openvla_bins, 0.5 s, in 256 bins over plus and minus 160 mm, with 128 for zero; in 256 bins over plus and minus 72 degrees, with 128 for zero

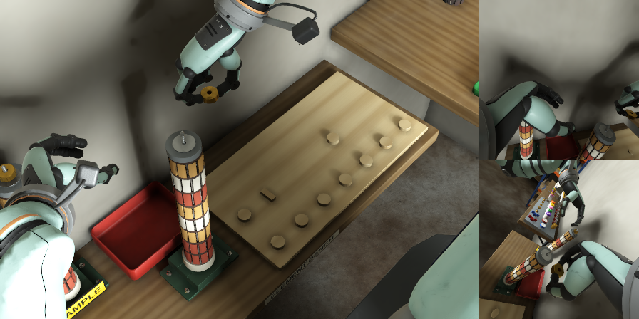R -39 -77 809, 2 61 79, -91 34 -24, 8, tips 15 24 91, 15 52 92, 6 38 52. L -166 -1 725, 52 -15 84, 78 49 -39, 40, tips 13 -13 104, 18 -65 105, 4 -66 105. Base. Camera 949, -2 -62 -79

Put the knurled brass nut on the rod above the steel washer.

103 154 117 128 127 127 0 128 128 128 128 128 128 128 128 128 127 129 128 128 128 128 127 128 128 128 128 128 128 128 128 128 128 128 128
